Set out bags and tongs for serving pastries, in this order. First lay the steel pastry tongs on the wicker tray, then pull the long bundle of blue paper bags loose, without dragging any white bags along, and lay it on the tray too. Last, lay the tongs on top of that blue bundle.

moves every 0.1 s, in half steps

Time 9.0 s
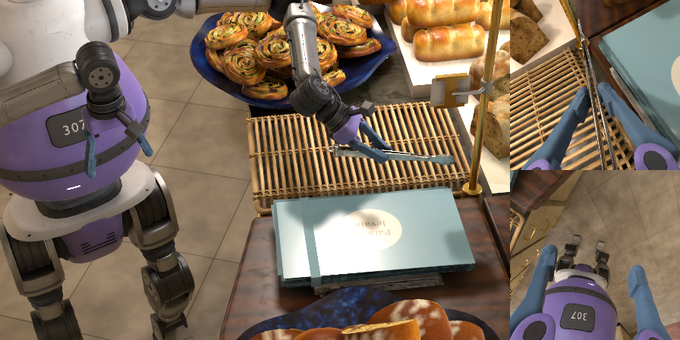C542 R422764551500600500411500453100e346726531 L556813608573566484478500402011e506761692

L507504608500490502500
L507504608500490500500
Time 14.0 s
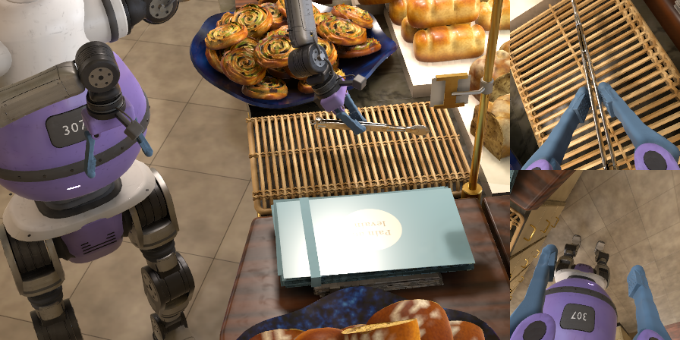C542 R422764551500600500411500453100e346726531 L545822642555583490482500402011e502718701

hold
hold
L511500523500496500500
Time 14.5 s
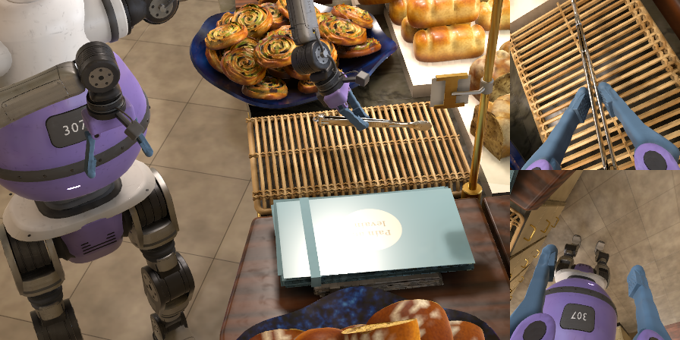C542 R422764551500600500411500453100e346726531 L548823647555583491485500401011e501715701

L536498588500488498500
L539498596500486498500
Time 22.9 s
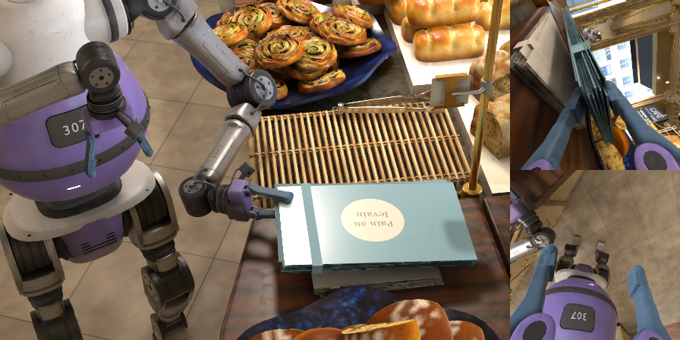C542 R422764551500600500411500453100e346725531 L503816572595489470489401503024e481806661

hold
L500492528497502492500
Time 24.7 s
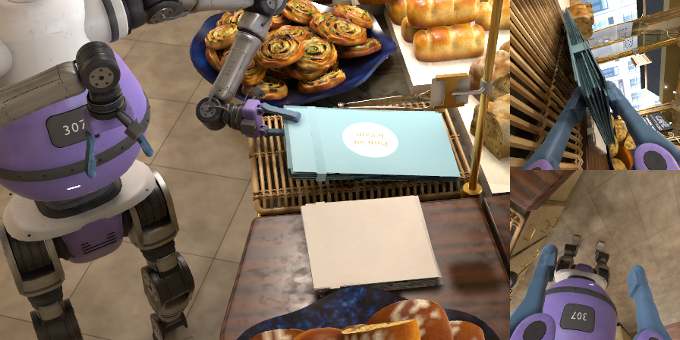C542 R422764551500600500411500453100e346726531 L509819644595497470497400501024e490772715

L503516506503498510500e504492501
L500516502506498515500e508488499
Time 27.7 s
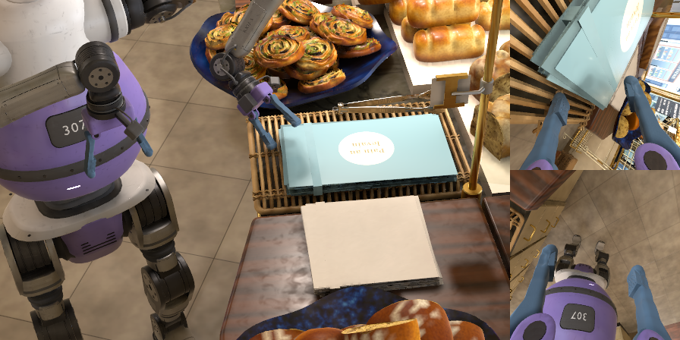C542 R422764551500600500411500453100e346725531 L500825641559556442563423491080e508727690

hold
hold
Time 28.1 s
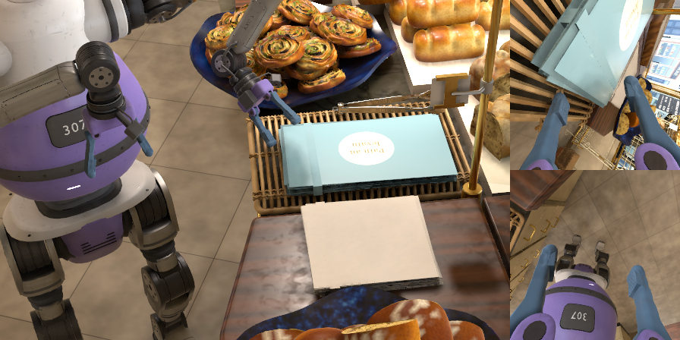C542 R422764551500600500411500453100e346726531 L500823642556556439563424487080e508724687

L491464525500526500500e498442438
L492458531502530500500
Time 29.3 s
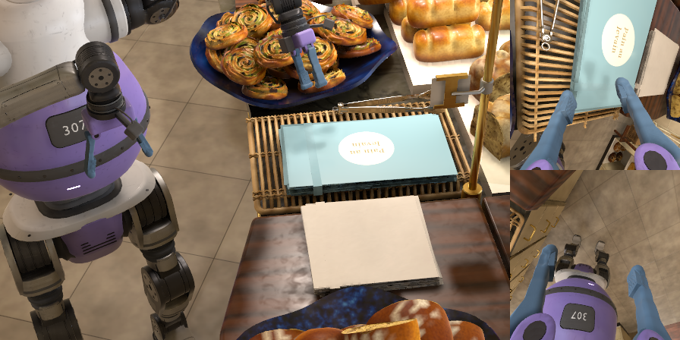C542 R422764551500600500411500453100e346725531 L520804663528585455543447427058e490685660

L552498523529518490500e482480531
L552500523529518488500e490490515
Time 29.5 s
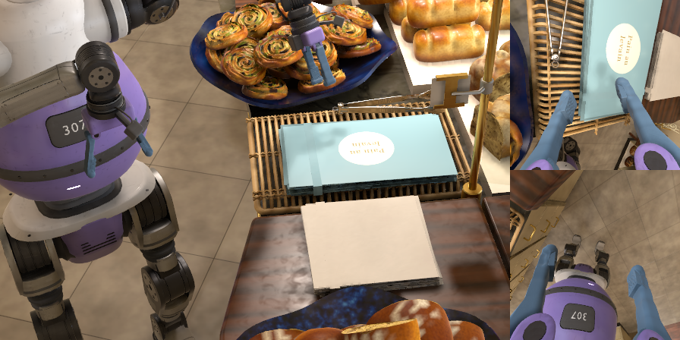C542 R422764551500600500411500453100e346726531 L526804665528588462535454419058e488682664

L553500519529518488500e496496503
L553500519529518488500e501500494
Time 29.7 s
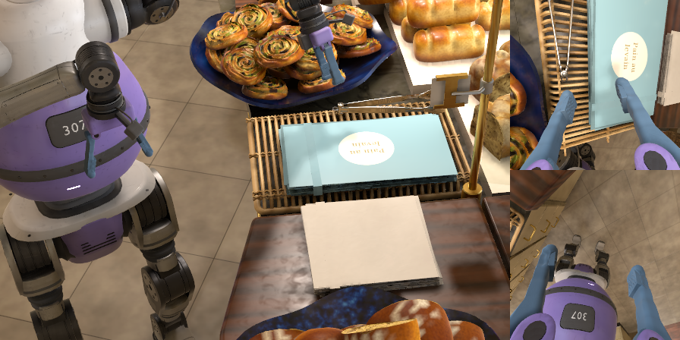C542 R422764551500600500411500453100e346726531 L532804668530591470527462412058e487682664

L551500521529516488500e505504489
L551500521529516488500e506504497
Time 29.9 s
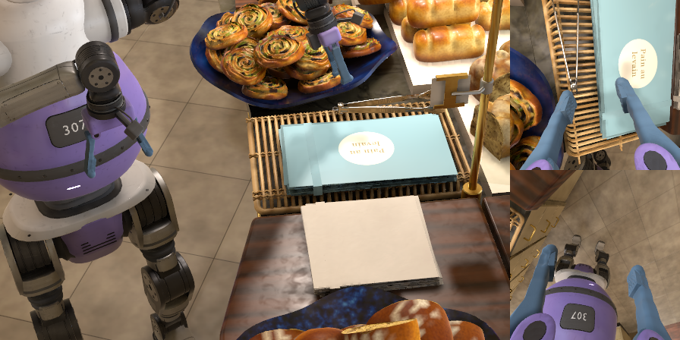C542 R422764551500600500412500453100e346725531 L538804670532592478520471406058e488682663

L553500519529518488500e505506507
L551500521529518488500e506508513
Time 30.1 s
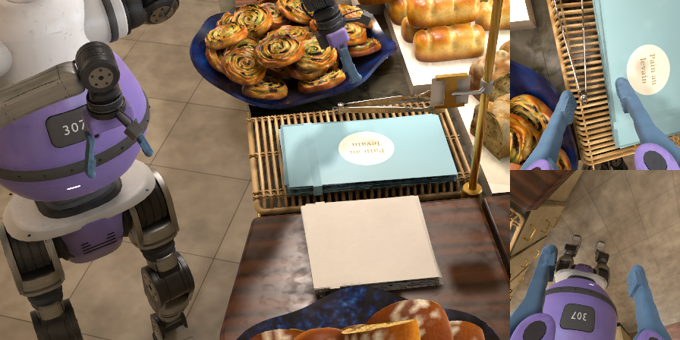C542 R422764551500600500411500453100e346726531 L544804672535593486512481403058e488683664

L551500521527518488500e510508513
L549498520527516488500e511510505
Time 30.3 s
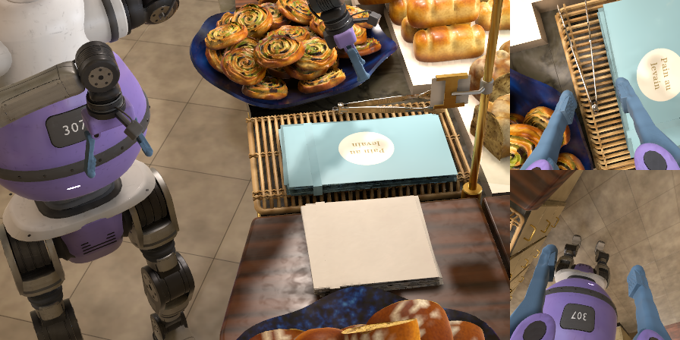C542 R422764551500600500411500453100e346725531 L549804675539592493504490401058e490684665

L541500517521512491500e510510501
L528500510515510494500e508508501
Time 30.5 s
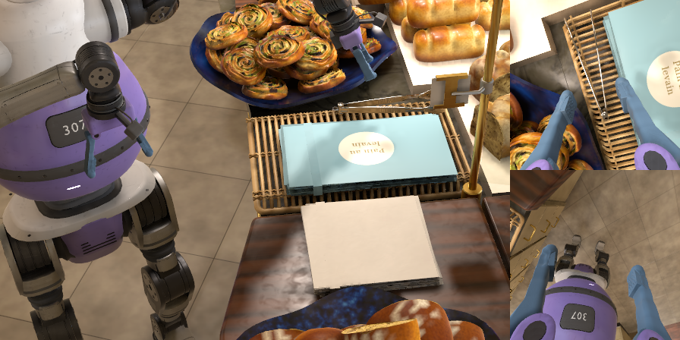C542 R422764551500600500411500453100e346726531 L553805676541591498500498400058e491685664

L515498506e502504502
Le500500502
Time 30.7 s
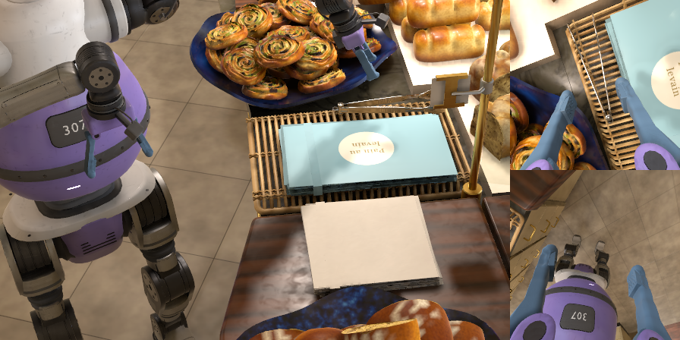C542 R422764551500600500411500453100e346726531 L555804677542591499499500400058e491686664

hold
hold
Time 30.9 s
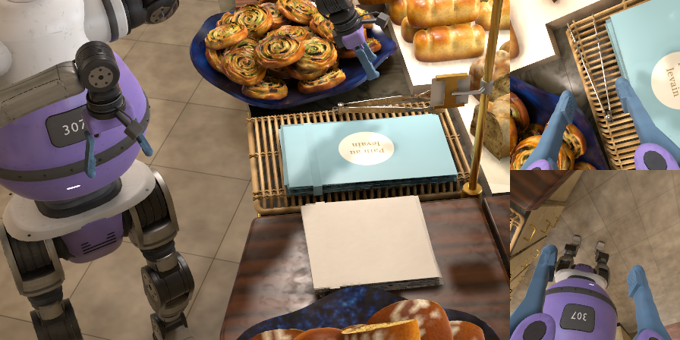C542 R422764551500600500411500453100e346725531 L554804677542591499499500400058e491686664

L506530499500498500500
L512560500
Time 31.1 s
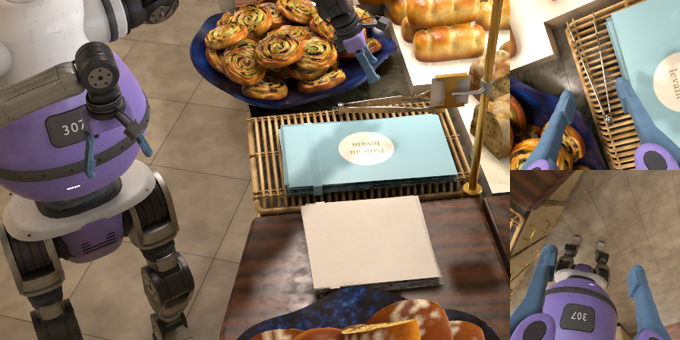C542 R422764551500600500411500453100e346725531 L555809677542591500499500400058e493687667

L516582502500496500500e531568641
L518588500
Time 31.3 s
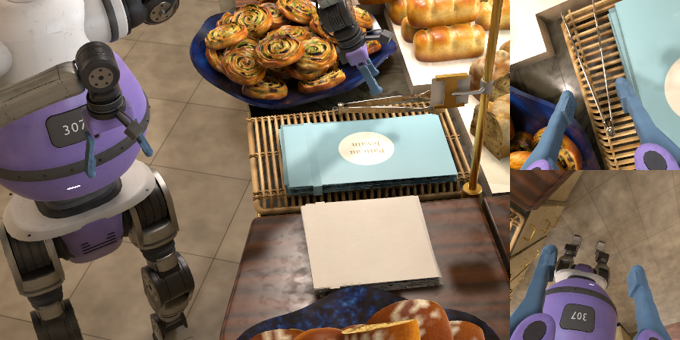C542 R422764551500600500411500453100e346726531 L557818677542591500501500400058e496695683

L518582498500496498500
L512572496
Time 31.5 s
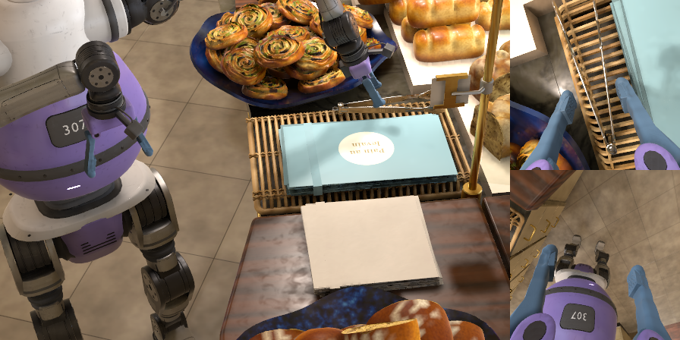C542 R422764551500600500411500453100e346726531 L559827677542591501502500400058e500705692

L506556499
L502538502
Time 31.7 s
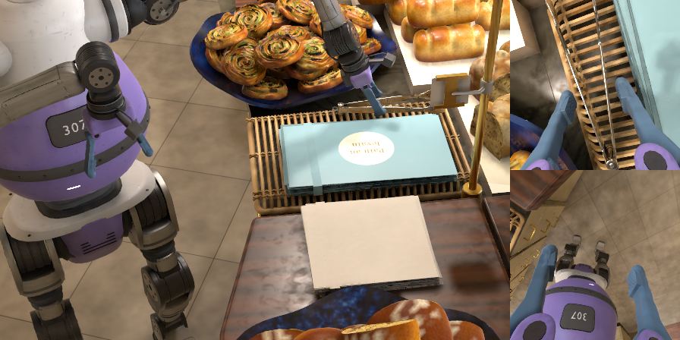C542 R422764551500600500411500453100e346726531 L559833677542591501502500400058e502712696

L500518500
L500506498
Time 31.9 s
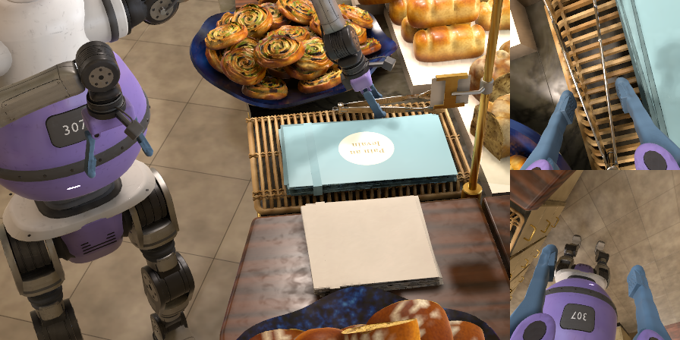C542 R422764551500600500411500453100e346725531 L559834677542591501502500400058e502715697

hold
hold
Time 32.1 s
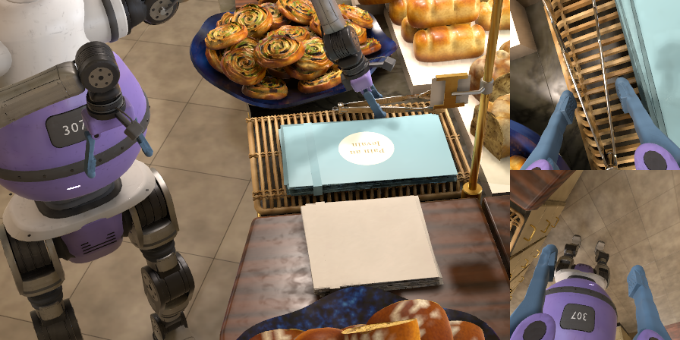C542 R422764551500600500411500453100e346725531 L559835677542591501502500400058e502715698

L500500502500498500460
L500498500500500500460
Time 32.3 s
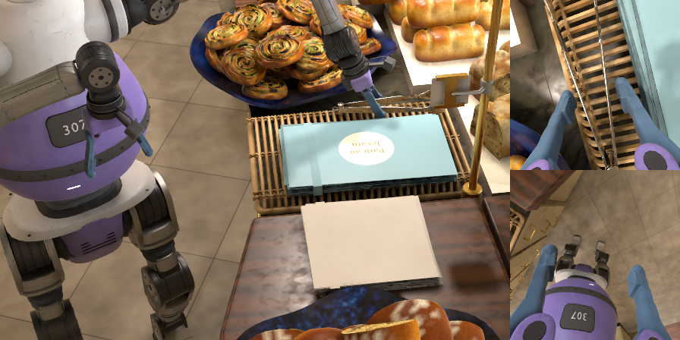C542 R422764551500600500411500453100e346725531 L559835677542591501503500400058e502715698

L500498500500500500460
hold
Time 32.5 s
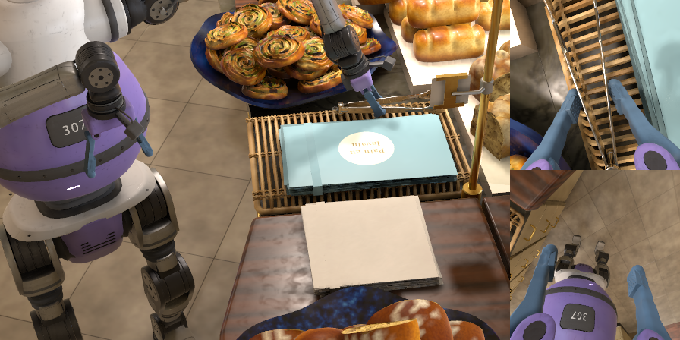C542 R422764551500600500411500453100e346725531 L559834677542591501503500400028e502715698

L500500500500500500461
L500500500
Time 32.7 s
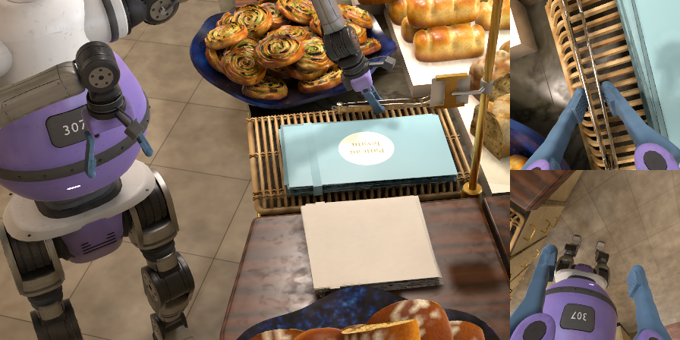C542 R422764551500600500411500453100e346725531 L559834677542591501503500400016e502715698

hold
hold
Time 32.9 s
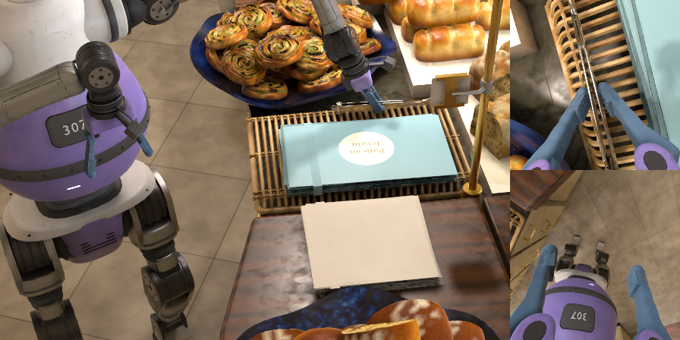C542 R422764551500600500411500453100e346725531 L559835677542591501503500400011e502715698

L500496500
L500484500e498480486
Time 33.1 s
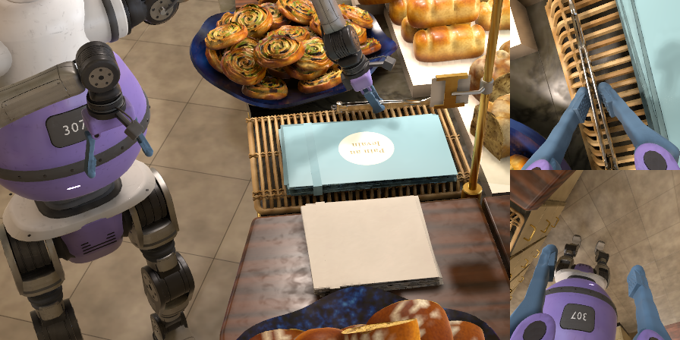C542 R422764551500600500411500453100e346725531 L559834677542591501503500400011e502715697

L500468500
L500456498
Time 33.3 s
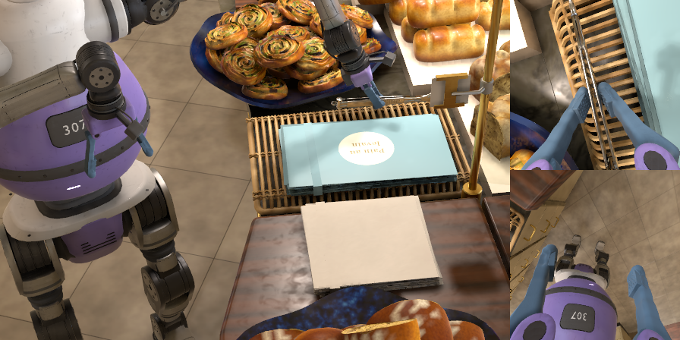C542 R422764551500600500411500453100e346725531 L559830677542591501503500400011e502711695

L500450500
L500458500
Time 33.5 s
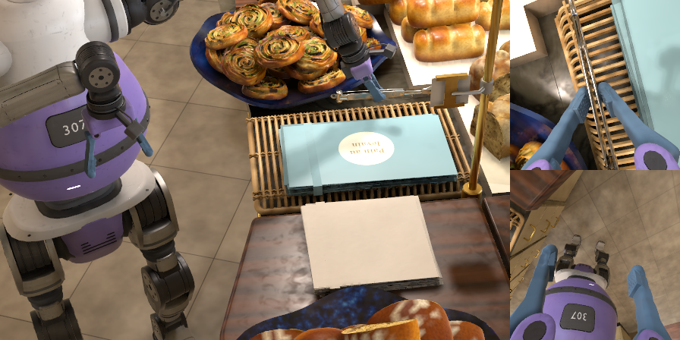C542 R422764551500600500411500453100e346725531 L559824677542591501503500400011e500706692

L500468500
L500484500
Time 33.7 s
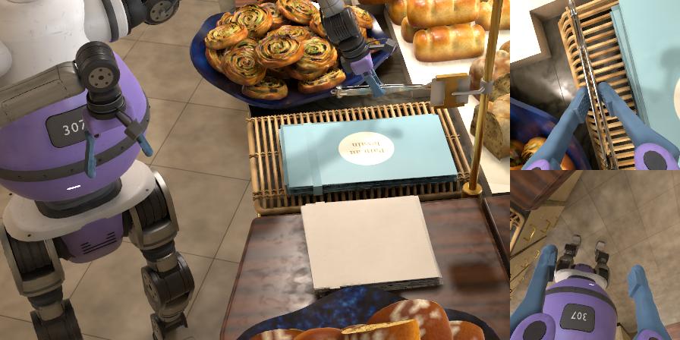C542 R422764551500600500411500453100e346725531 L559821677542591501503500400011e499702690

hold
hold
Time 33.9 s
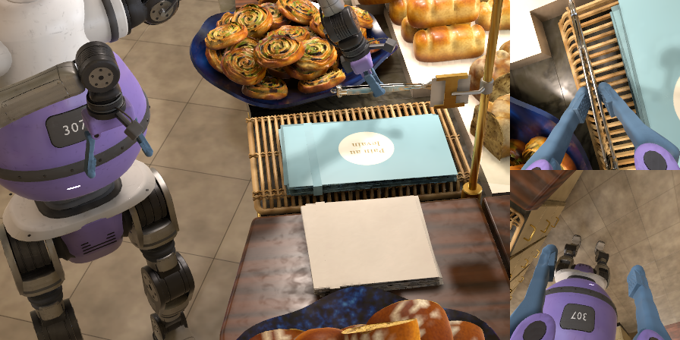C542 R422764551500600500411500453100e346725531 L559822677542591501503500400011e499702689

L500498500
L499498496
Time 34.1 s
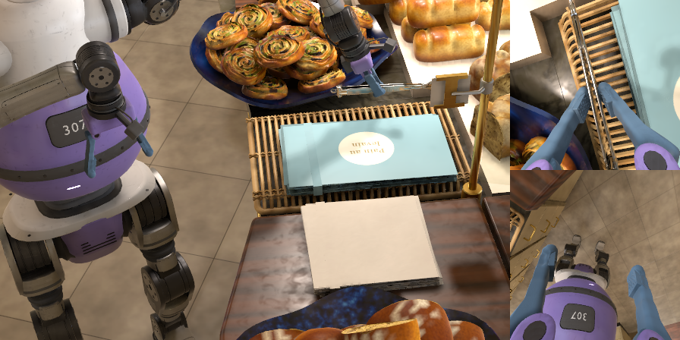C542 R422764551500600500411500453100e346725531 L559821677542591501503500400011e499702689

L493498477
L483498452500502500500e500502502
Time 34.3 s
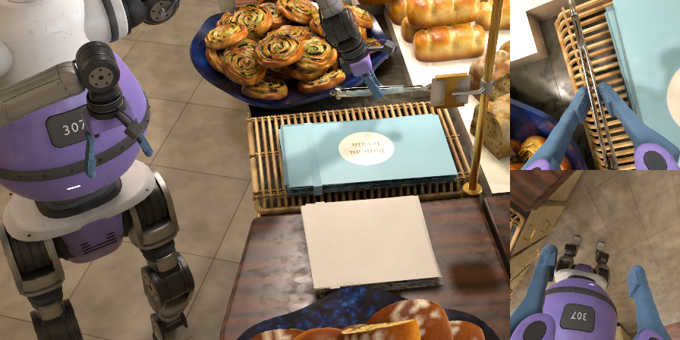C542 R422764551500600500411500453100e346725531 L558821673542591501503500400011e499702690

L476498427500504500500e504506499
L472498411500506500500e506512499
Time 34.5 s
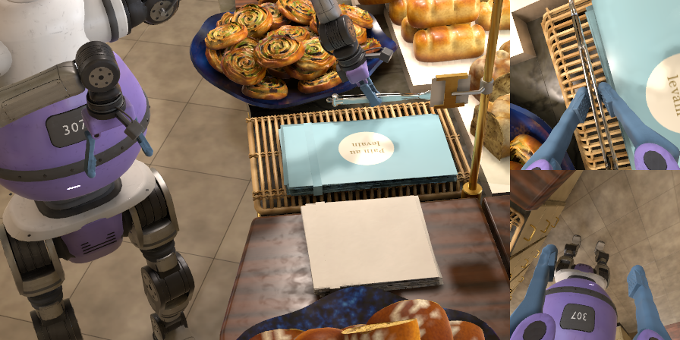C542 R422764551500600500411500453100e346725531 L555821664542591500501500400011e499702690

L469498403500506500500e510518497
L469498403e515522490
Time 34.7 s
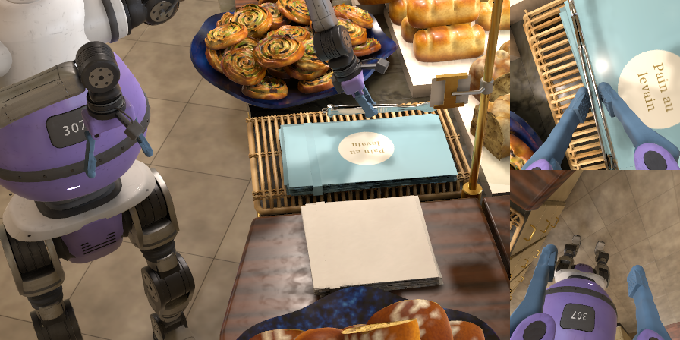C542 R422764551500600500411500453100e346726531 L552821653542591500499501400011e500704689

L469496405498504500500e517526490
L469500407498506500500e519532489
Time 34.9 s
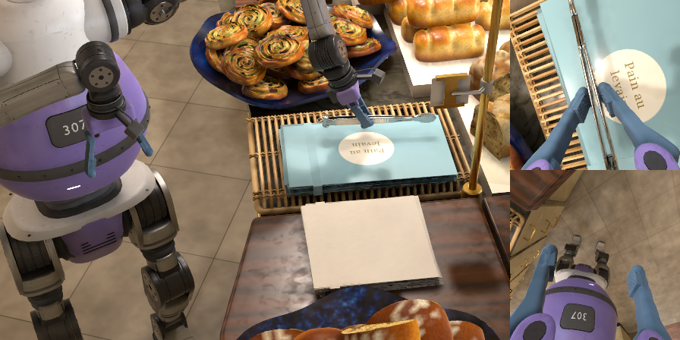C542 R422764551500600500411500453100e346725531 L548821643542591499497500400011e502707688

L475510423e520540487
L482520442500504498500
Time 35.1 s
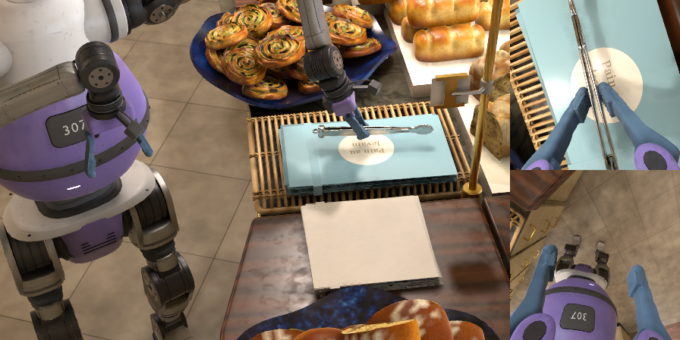C542 R422764551500600500411500453100e346726531 L546822636542591499497500400011e505711687

L490528469
L497530490
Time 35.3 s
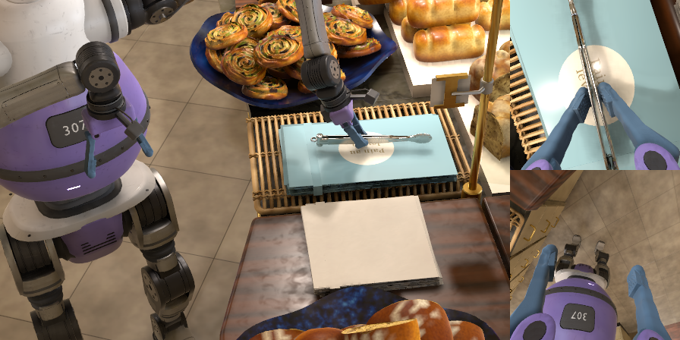C542 R422764551500600500411500453100e346726531 L545826632543590498495501400011e506716686

L500520500498500500500
hold
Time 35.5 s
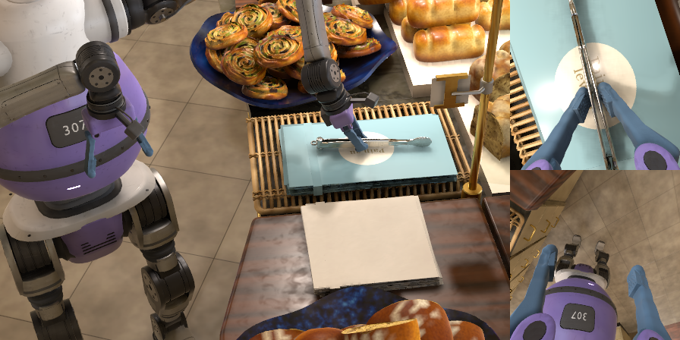C542 R422764551500600500411500453100e346726531 L545828632543590498495500400011e507719686

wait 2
L500500500500500500540
L500500500500500500540
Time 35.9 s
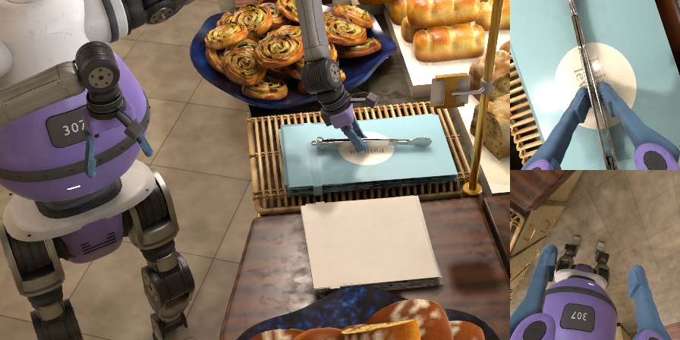C542 R422764551500600500411500453100e346726531 L545828632542591498495500400011e507719686

L500500500500500500540
L500500500500500500540
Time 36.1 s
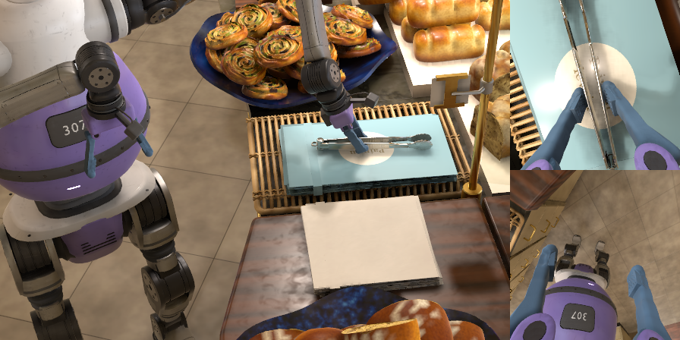C542 R422764551500600500411500453100e346726531 L545828632542591498495500400033e507719686

L500500500500500500529
hold
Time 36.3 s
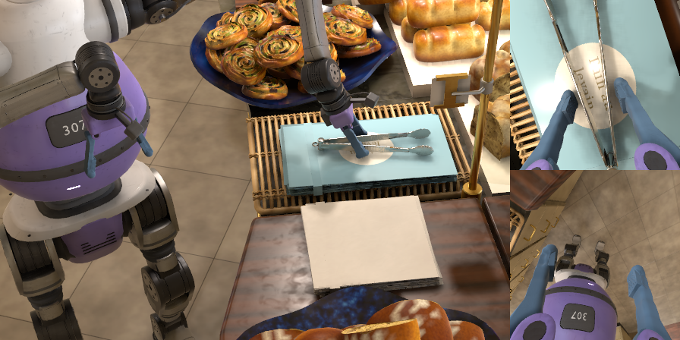C542 R422764551500600500411500453100e346726531 L545828632543590498495500400062e507719686

hold
hold
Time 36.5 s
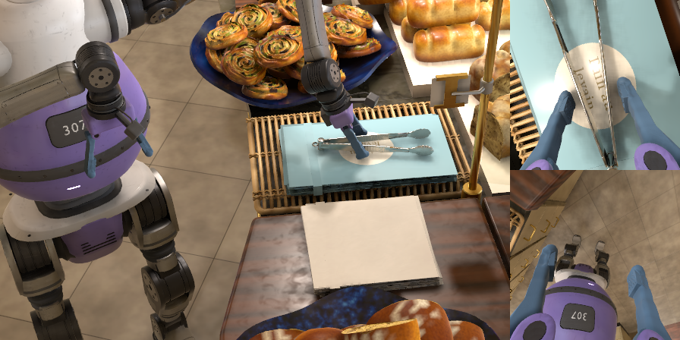C542 R422764551500600500411500453100e346726531 L545828632542591498495500400062e507719686

L500486500
L500464500
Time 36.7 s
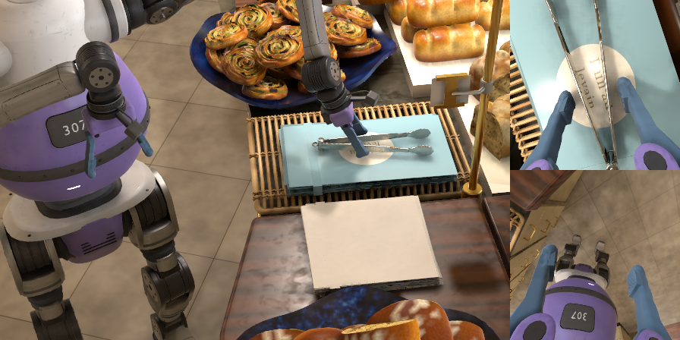C542 R422764551500600500411500453100e346726531 L545825632543590498495500400062e507718687

L494440499502500502500e481440494
L486420500e471422494
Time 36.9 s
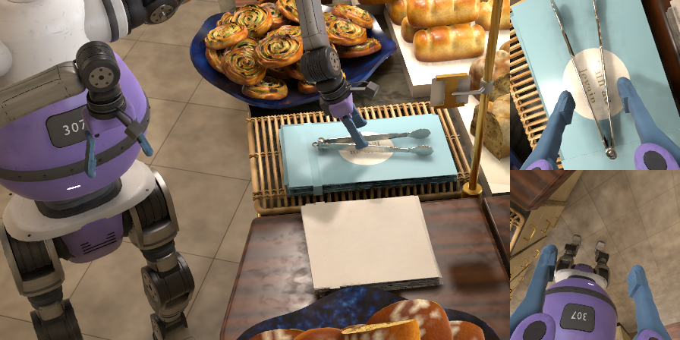C542 R422764551500600500411500453100e346725531 L544818632542591498495500400062e505712686

L480408499500500500500e460418503
L478406501e453422510
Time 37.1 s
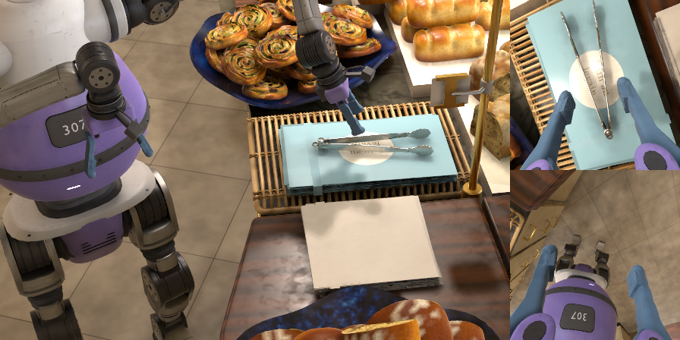C542 R422764551500600500411500453100e346725531 L542807632542591498495500400062e500703687

L476406501e450430515
L476406501e448438519
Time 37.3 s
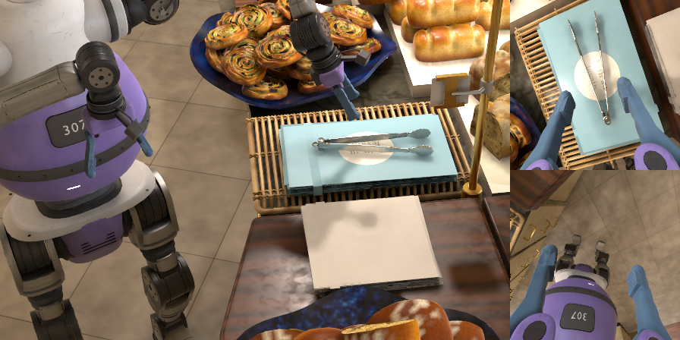C542 R422764551500600500411500453100e346726531 L540799632542591498495500400062e495695688

L480418501e454452518
L484438502e466468515
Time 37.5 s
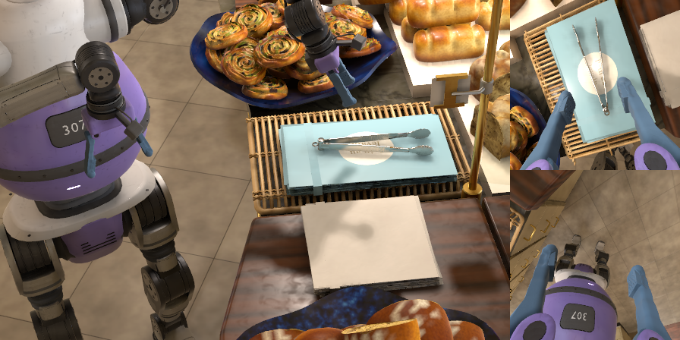C542 R422764551500600500411500453100e346725531 L537788632542591498495500400062e489689691

L490464501e479482509
hold
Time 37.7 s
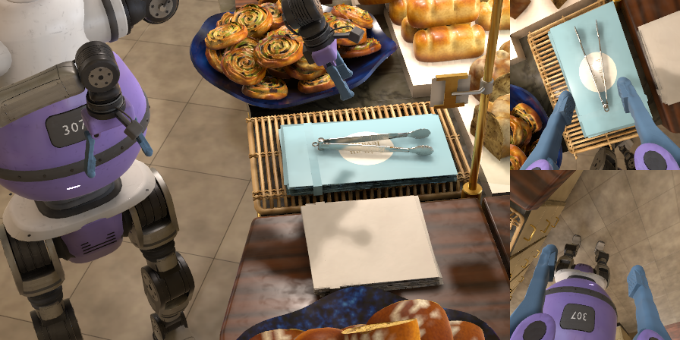C542 R422764551500600500411500453100e346725531 L536785633542591498495500400062e486686692

hold
hold
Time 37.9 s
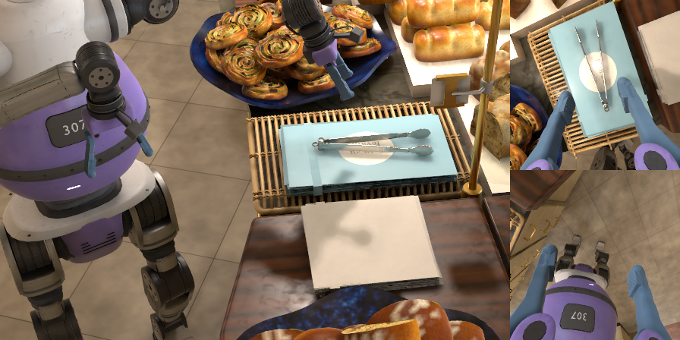C542 R422764551500600500411500453100e346725531 L536785633542591498495500400062e486686692

hold
hold
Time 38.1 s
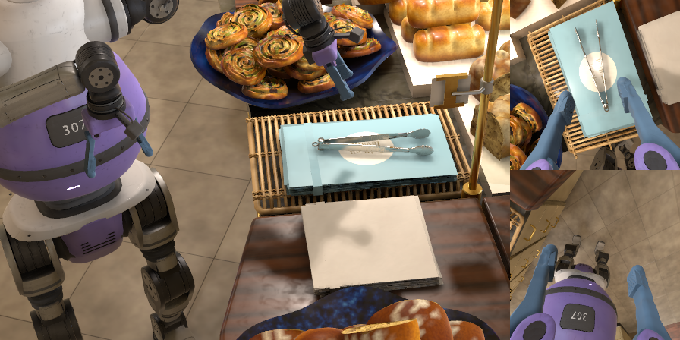C542 R422764551500600500411500453100e346725531 L536785633542591498495500400062e486686692

hold
hold
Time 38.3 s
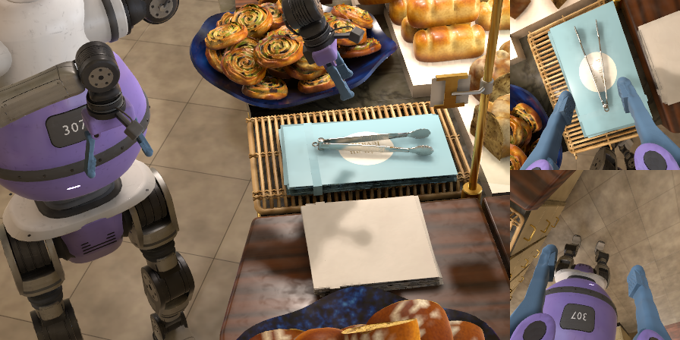C542 R422764551500600500411500453100e346725531 L536785633542591498495500400062e487686692

hold
hold
